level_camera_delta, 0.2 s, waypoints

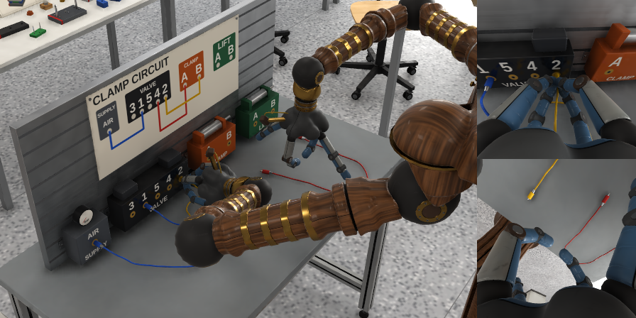R 180 1116 1452, 0 100 -1, 62 1 78, 23, tips 0 -21 163, 146 0 157, 0 22 163, -146 0 158. L -140 1219 1479, -68 39 62, 27 -65 71, 0, tips 0 8 177, 9 -1 180, -1 -10 179, -13 2 177. Base. Camera 1286, 0 61 79, 100 0 0

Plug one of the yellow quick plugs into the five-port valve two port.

R499501501500500500499t500500499i500500500m500499499r500500500 L500500499500499501500t500484489i467501476m501530478r525497483 B501500500
